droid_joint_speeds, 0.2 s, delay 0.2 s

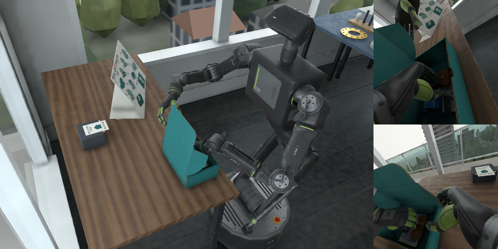R joints 9 44 -9 113 76 -50 37, 466 -174 159, 2 82 -57, 100 -1 2, 62, tips 15 10 125, 21 87 125, 4 86 125, -12 85 121, -28 87 109. L joints 39 26 -59 103 50 -59 -11, 433 -17 38, 10 -6 -99, -36 93 -9, 16, tips 15 -31 125, 21 -63 126, 4 -62 125, -12 -63 121, -27 -65 109. Torso joints 442. Base. Camera 921 853 1134, -34 -66 -66, -90 43 3

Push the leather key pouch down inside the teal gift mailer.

[0.17, -0.20, -0.23, 0.13, -0.43, -0.09, 0.37, 0.39, 0.000, 0.000, 0.000, 0.000, -0.008, 0.004, 0.005, 0.007, 0.000, 0.000, 0.000, 0.000, 0.000, 0.000, 0.000, 0.00, 0.00, 0.00, 0.00, 0.00, 0.00, 0.00, 0.75, 0.000, 0.000, 0.000, 0.000, 0.000, 0.000, 0.000, 0.000, 0.000, 0.000, 0.000, 0.000, 0.000, 0.000, 0.000, 0.000, 0.000, 0.000, 0.00]
